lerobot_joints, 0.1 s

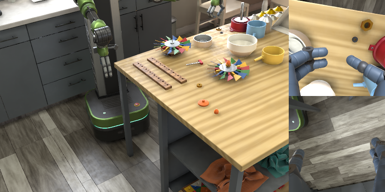R joints -4 55 21 3 -115 5, 659 -171 931, 0 0 -100, 100 0 0, 126, tips 0 -75 146, 12 74 147, -12 74 147. L joints 59 17 88 -28 -77 -134, 312 703 939, 0 -1 -100, -27 96 -1, 32, tips 0 25 129, 12 -24 130, -12 -24 131. Torso joints 722. Base. Camera 2226 -456 1810, -79 25 -56, 34 94 -6
{"right_j1.pos": -4.3, "right_j2.pos": 54.6, "right_j3.pos": 20.8, "right_j4.pos": 3.0, "right_j5.pos": -115.4, "right_j6.pos": 4.6, "right_grip.pos": 100, "right_thumb_x.pos": 0.0, "right_thumb_y.pos": -74.8, "right_thumb_z.pos": 145.6, "right_index_x.pos": 11.5, "right_index_y.pos": 73.6, "right_index_z.pos": 146.7, "right_middle_x.pos": -11.5, "right_middle_y.pos": 73.6, "right_middle_z.pos": 146.7, "left_j1.pos": 59.2, "left_j2.pos": 16.5, "left_j3.pos": 87.9, "left_j4.pos": -28.3, "left_j5.pos": -76.6, "left_j6.pos": -134.0, "left_grip.pos": 25, "left_thumb_x.pos": 0.0, "left_thumb_y.pos": 25.3, "left_thumb_z.pos": 129.2, "left_index_x.pos": 11.5, "left_index_y.pos": -23.7, "left_index_z.pos": 130.4, "left_middle_x.pos": -11.5, "left_middle_y.pos": -23.6, "left_middle_z.pos": 130.8, "t1.pos": 722.1, "forward.pos": 0.0, "left.pos": 0.0, "turn_left.pos": 0.0}

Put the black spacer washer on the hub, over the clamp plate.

{"right_j1.pos": -4.3, "right_j2.pos": 54.7, "right_j3.pos": 20.7, "right_j4.pos": 3.0, "right_j5.pos": -115.3, "right_j6.pos": 4.6, "right_grip.pos": 100, "right_thumb_x.pos": 0.0, "right_thumb_y.pos": -74.8, "right_thumb_z.pos": 145.6, "right_index_x.pos": 11.5, "right_index_y.pos": 73.6, "right_index_z.pos": 146.8, "right_middle_x.pos": -11.5, "right_middle_y.pos": 73.6, "right_middle_z.pos": 146.8, "left_j1.pos": 62.6, "left_j2.pos": 24.6, "left_j3.pos": 66.6, "left_j4.pos": -33.0, "left_j5.pos": -67.7, "left_j6.pos": -121.8, "left_grip.pos": 26, "left_thumb_x.pos": 0.0, "left_thumb_y.pos": 25.5, "left_thumb_z.pos": 129.3, "left_index_x.pos": 11.5, "left_index_y.pos": -23.9, "left_index_z.pos": 130.6, "left_middle_x.pos": -11.5, "left_middle_y.pos": -23.9, "left_middle_z.pos": 130.9, "t1.pos": 722.1, "forward.pos": -0.1, "left.pos": 0.1, "turn_left.pos": 0.0}
